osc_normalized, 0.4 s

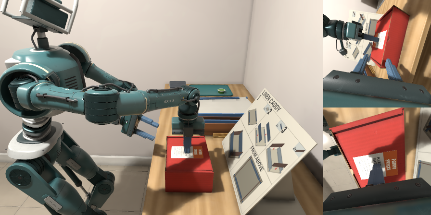R 559 -224 96, 1 -1 -100, 100 -8 1, 0. L 438 -140 128, 88 -36 -31, -32 5 -95, 50. Base. Camera 444 -963 587, 3 92 -40, 100 -4 -2

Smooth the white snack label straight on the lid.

[-0.001, -0.001, -0.001, -0.001, -0.006, 0.000, 0.99, -0.004, 0.007, -0.001, 0.000, 0.000, 0.000, 0.09, 0.000, 0.000, 0.000]
